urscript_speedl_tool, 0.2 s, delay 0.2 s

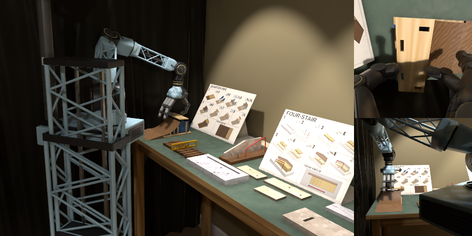R 2 554 2263, -4 100 -3, -86 -5 -50, 50, tips 0 -38 162, 30 94 177, 0 35 162, -30 96 176. Camera 1505, 0 25 97, 100 -1 0

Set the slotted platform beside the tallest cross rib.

speedl(in_tool([0.001, -0.010, 0.004, -0.03, 0.01, 0.01]), a=5)
rq_move(197)
set_thumb([0.000, 0.000, 0.000])
set_index([0.000, 0.000, 0.000])
set_middle([0.000, 0.000, 0.000])
set_ring([0.000, 0.000, 0.000])
